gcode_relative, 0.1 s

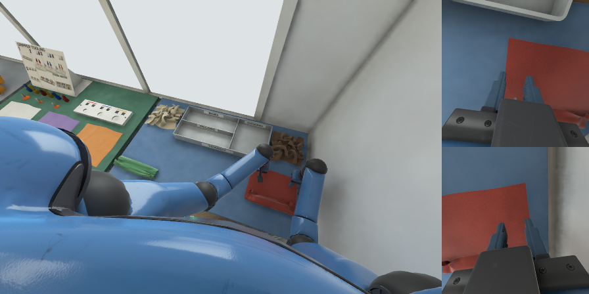R 467 -267 51, 0 0 -100, -2 -100 0, 32. L 476 -58 52, 0 0 -100, -2 -100 0, 32. Base. Camera 95 20 896, 49 15 -86, 29 -96 0

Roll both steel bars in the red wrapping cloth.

G4 P0
